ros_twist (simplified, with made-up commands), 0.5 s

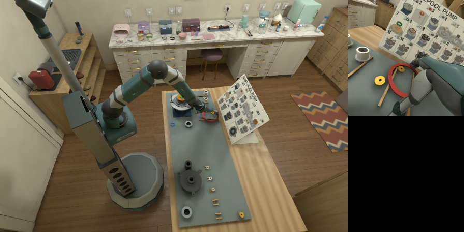R 653 -156 921, 14 19 -97, 82 -57 1, 96, tips 15 -29 113, 21 123 113, 4 123 114. Base. Camera 6 -718 1921, 34 53 -78, 84 -54 0

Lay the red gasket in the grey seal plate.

twist: {linear: {x: 0.042, y: -0.047, z: 0.019}, angular: {x: -0.36, y: 0.16, z: 0.46}}
gripper: {position: 0.096}
thumb: {thumb_x: 0.000, thumb_y: 0.002, thumb_z: 0.002}
index: {index_x: -0.001, index_y: -0.005, index_z: 0.002}
middle: {middle_x: 0.000, middle_y: -0.003, middle_z: 0.002}
cmd_vel: {linear: {x: 0.000, y: 0.000}, angular: {z: 0.000}}
